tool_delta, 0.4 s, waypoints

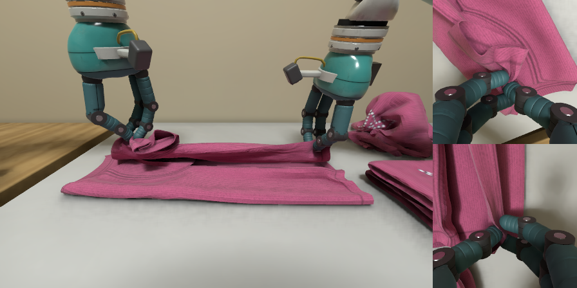R 183 122 308, 0 98 21, 1 -21 98, 0, tips 0 -10 144, 12 3 146, -12 1 146. L -137 95 279, -1 99 15, -68 11 -73, 0, tips 0 7 144, 12 -4 147, -12 4 143. Base. Head 0 23. Camera 171, 0 39 92, 100 0 0

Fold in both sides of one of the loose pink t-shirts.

R499515495500500500501t500527484i500479488m500477486 L482480491497501479501t500473482i500524486m500515490 B499500500
